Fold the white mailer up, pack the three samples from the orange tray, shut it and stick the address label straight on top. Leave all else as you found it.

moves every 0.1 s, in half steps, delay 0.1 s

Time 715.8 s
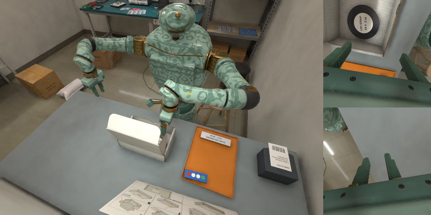C549 R409651408501600499454500411033e387611477 L506654354495600500535501594091e581607354

L592510435498496494478
L569512412500492496500
L552512392500490496500
L544516382500490498500
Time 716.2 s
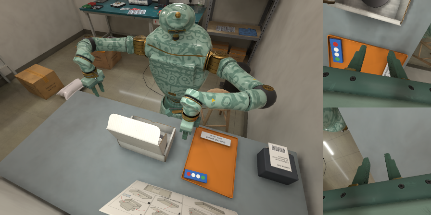C549 R409651408501600499454500411033e387611477 L526656338499600500531501595047e597611357

L544522384500490500500
L546534388498492500500
L551552398
L551566414
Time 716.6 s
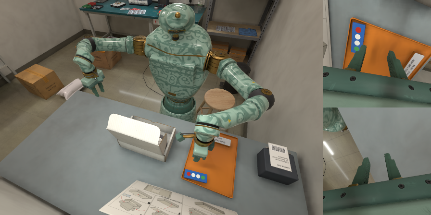C549 R409651408501600499454500411033e387610477 L534660317499600501526500597047e596614356

L538574443
L521572469
L508546488
L504518496
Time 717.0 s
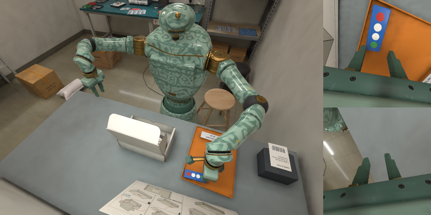C549 R409651408501600499454500411033e387610477 L542674304499600501525500597047e594623356

L502502500498498498500
hold
hold
L496508498500502500500
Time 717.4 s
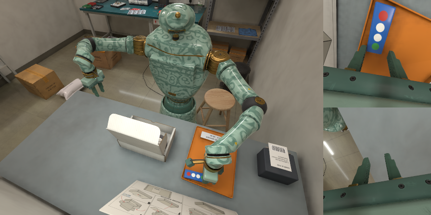C549 R409651408501600499454500411033e387610477 L542677304500600500524500597047e594624356

L494518494
L496520494
L500518498
L500518502
